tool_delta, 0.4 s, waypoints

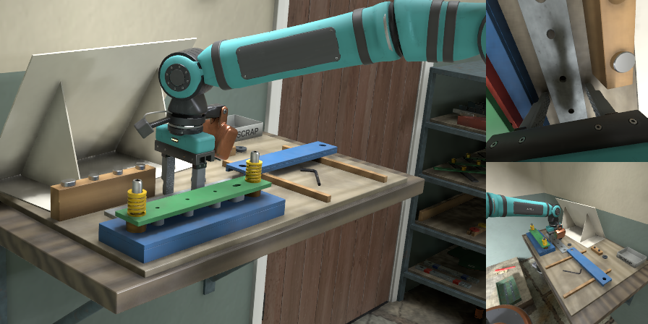R -80 466 1302, 0 100 0, -73 0 68, 65. Base. Camera 493, 2 29 96, 100 -7 0

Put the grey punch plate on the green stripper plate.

R500499502500500500460 B500500500
